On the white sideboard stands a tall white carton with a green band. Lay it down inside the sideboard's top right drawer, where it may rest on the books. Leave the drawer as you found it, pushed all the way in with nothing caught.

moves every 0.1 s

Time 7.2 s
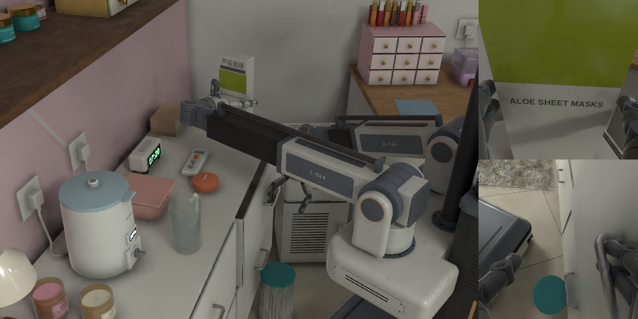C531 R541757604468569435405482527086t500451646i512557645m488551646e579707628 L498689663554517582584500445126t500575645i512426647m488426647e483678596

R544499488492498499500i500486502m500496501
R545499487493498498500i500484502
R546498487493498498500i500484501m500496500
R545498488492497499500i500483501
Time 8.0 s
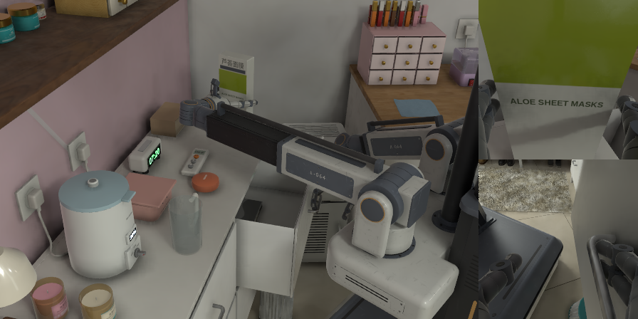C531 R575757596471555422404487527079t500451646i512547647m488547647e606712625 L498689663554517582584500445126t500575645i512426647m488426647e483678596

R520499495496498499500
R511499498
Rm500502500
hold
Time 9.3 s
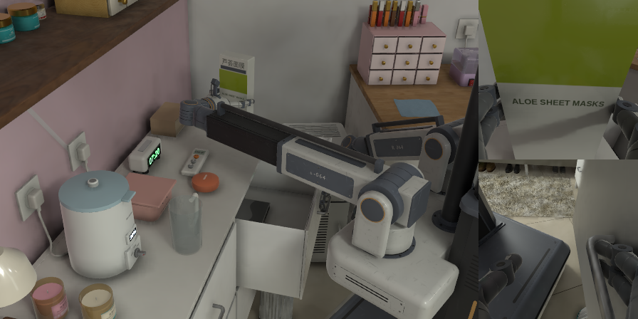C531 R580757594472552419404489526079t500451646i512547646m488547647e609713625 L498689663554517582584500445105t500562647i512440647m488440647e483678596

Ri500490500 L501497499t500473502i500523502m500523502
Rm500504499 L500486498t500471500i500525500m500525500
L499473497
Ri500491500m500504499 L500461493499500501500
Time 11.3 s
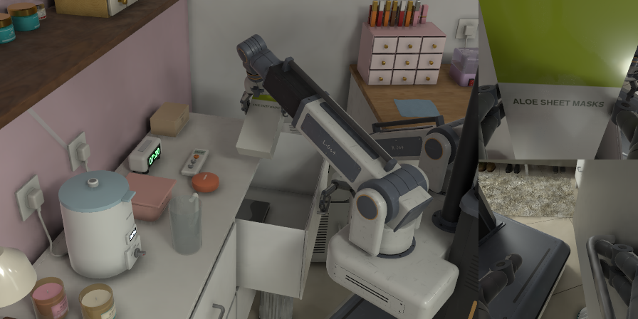C531 R580757594473552419404489526080t500451646i512548647m488548647e609713625 L522681620518593532593494465102t500561646i512441647m488441647e524634582

L519508475481498508500
L519512475482498508500
L519518474482497508500
L518527474482497507500
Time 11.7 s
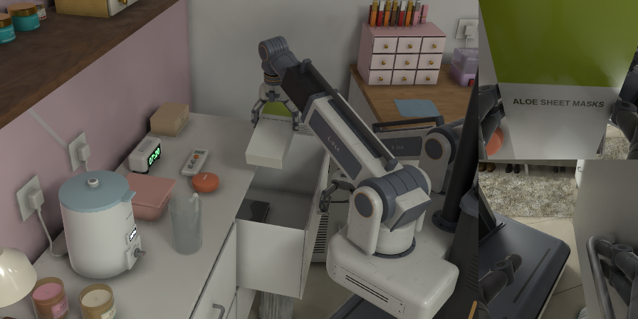C531 R580757594473552419404489526080t500451646i512548647m488548647e609713625 L530688608505600508595497470102t500561646i512441647m488441647e536635584

L518535476482498507500
L515542480485498506500
L513545483488498505500
L509537487491499504500
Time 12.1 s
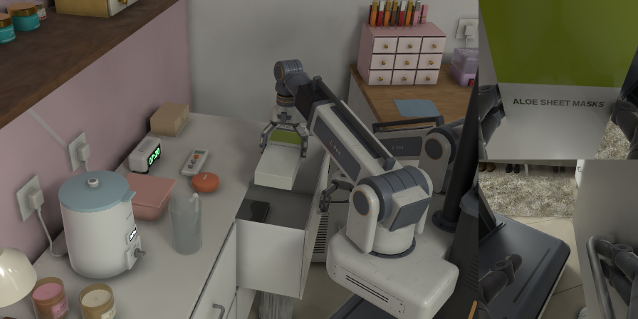C531 R580757594472552419404489526080t500451646i512548647m488548647e609713625 L535706600497599487596499474102t500561646i512441647m488441647e546650586

L507526491494499503500
L504512496
L501503498
Rm500506500
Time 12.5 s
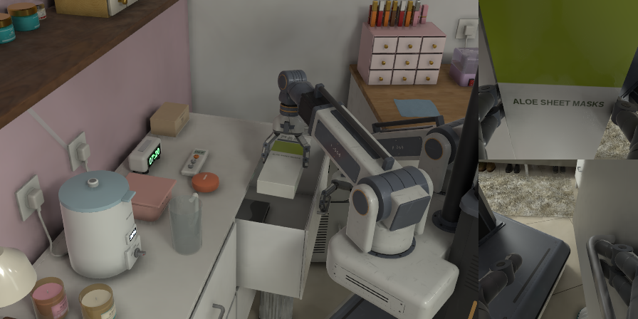C531 R580757594472552419404489526080t500451646i512548647m488548647e609713625 L536711598495599484597500474102t500561646i512441647m488441647e549656586

hold
L501500500
L501509501
Rm500505499 L501520503501500500500
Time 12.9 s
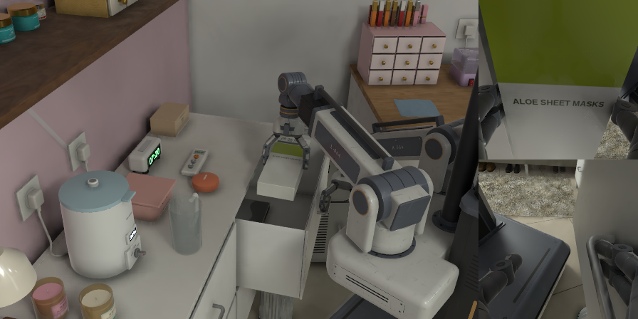C531 R580757594473552419404489526080t500451646i512548647m488548647e609713625 L536713598495599484597500474102t500561646i512441647m488441647e549657586

L501533502
L501542501
L501548500
L500549499
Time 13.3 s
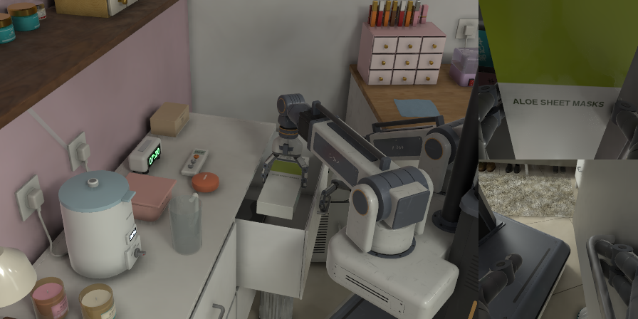C531 R580757594473552419404489526080t500451646i512548647m488548647e609713625 L537732599496599484597500474102t500561646i512441647m488441647e549671586

Ri500493500 L500550499
Rm500505499 L500550499
L501550499
Ri500493499 L501550499
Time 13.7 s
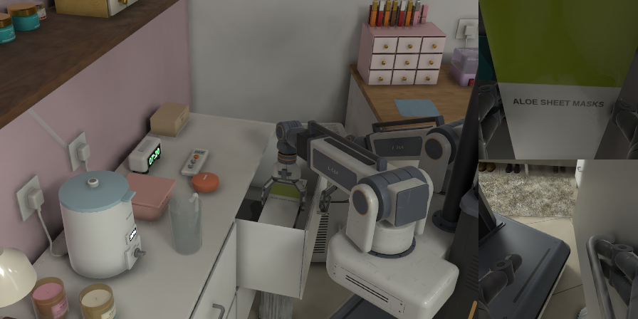C531 R580757594473552419404489526080t500451646i512548647m488548647e609713625 L537754599496599484597500474102t500561646i512441647m488441647e549688586

L500550500
Rm500505499 L500549500
L500545499
L501538499
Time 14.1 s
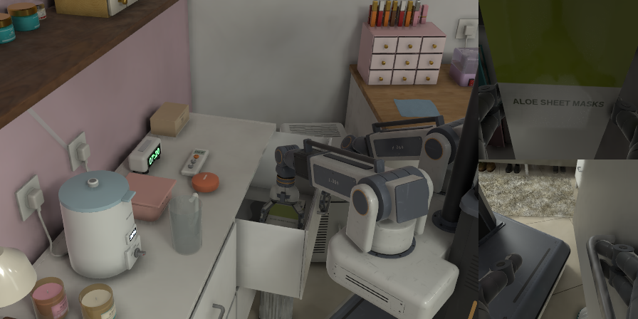C531 R580757594473552419404489526080t500451646i512548646m488548647e609713625 L536775599496599484597500474102t500561646i512441647m488441647e549705587

Ri500493500 L500528499
L500519499
L500514499
L501511500
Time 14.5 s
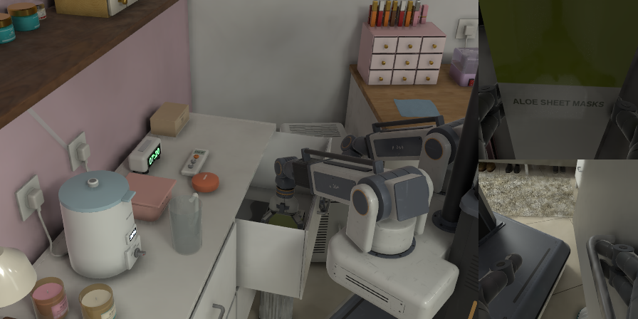C531 R580757594473552419404489526080t500451646i512548646m488548647e609713625 L536784599495599484597500474102t500561646i512441647m488441647e549714587

Ri500493501 L501506500
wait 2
L500499500t500479501i500518501m500518501
Lt500493501i500506501m500506501
Lt500501500i500499500m500499500
Lt500501500i500498500m500498500
Lt500502500i500497500m500497500
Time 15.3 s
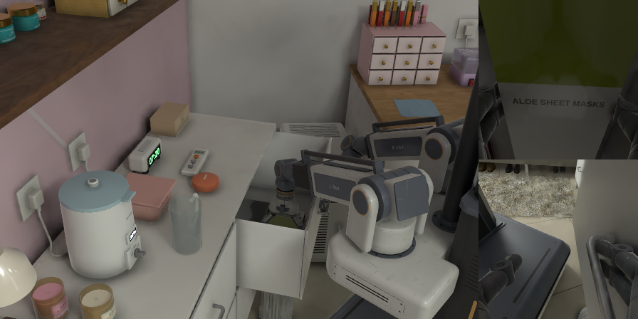C531 R580757594473552419404489526080t500451646i512548647m488548647e609713625 L537785599496599485597500474107t500564646i512439647m488439647e549716588

Lt500503500i500497500m500497500
Lt500507500i500493500m500493500
Ri500493500 Lt500505500i500495500m500495500
Li500497500
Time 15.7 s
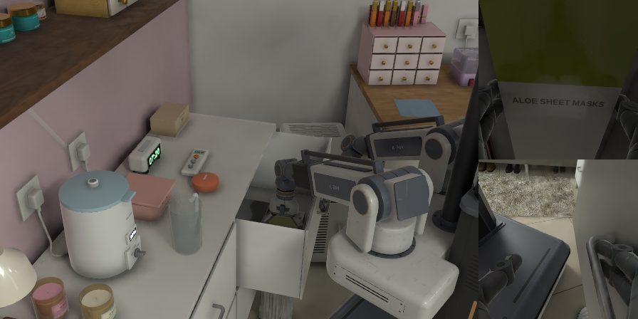C531 R580757594473552419404489526080t500451646i512548647m488548647e609713625 L537785599496599485597500474119t500569646i512433647m488433647e549716588

hold
L500497499
L500487499
L500475500
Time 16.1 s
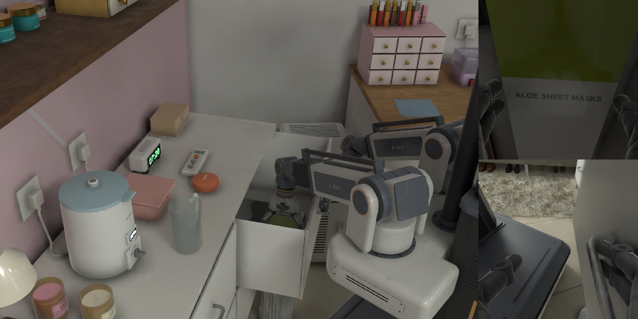C531 R580757594473552419404489526080t500451646i512548647m488548647e609713625 L537783599495599485597500474121t500570646i512432647m488432647e549714587

Ri500493499 L500461500
L500451500
L500445500
L500444501
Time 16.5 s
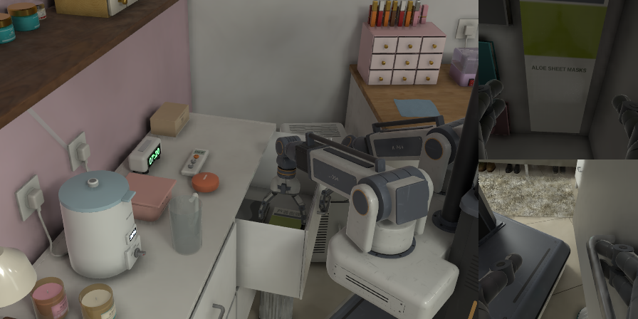C531 R580757594472552419404489526080t500451646i512548646m488548647e609713625 L537762599495599485597501474121t500570646i512432647m488432647e549699586

L500444500
Ri500493500 L500443500
L500443500
L500443501
